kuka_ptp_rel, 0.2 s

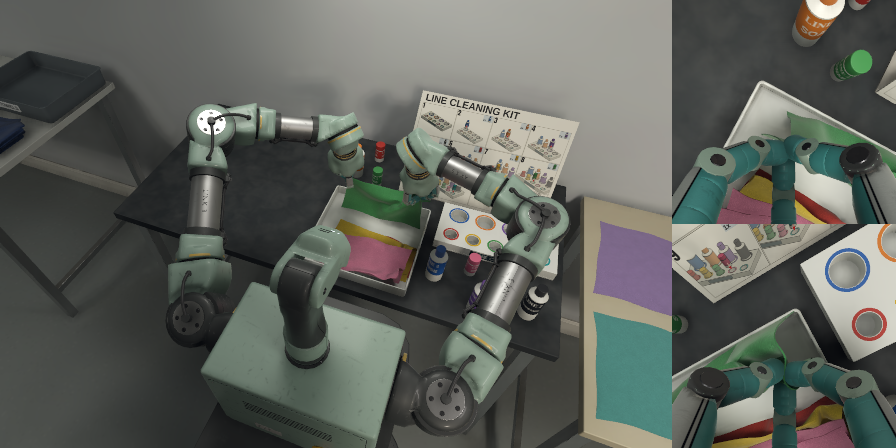R joints 105 20 -92 92 -134 109 7, 592 -78 140, 39 -7 -92, -81 -50 -30, 1, tips 0 -8 145, 5 5 144, -9 6 144. L joints 120 24 -115 95 -111 84 12, 597 124 141, 39 6 -92, 79 -54 30, 0, tips 0 8 144, 2 -3 143, -9 -5 144. Torso joints 242. Base. Camera -223 -133 946, 61 22 -76, 34 -94 0

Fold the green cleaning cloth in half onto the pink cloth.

R: PTP_REL {A1 -0.12, A2 0.76, A3 -0.17, A4 4.13, A5 -0.96, A6 0.68, A7 3.09}
R: GRIP(0.0)
L: PTP_REL {A1 0.25, A2 1.21, A3 -0.05, A4 4.35, A5 -1.77, A6 -0.31, A7 3.64}
L: GRIP(0.1)
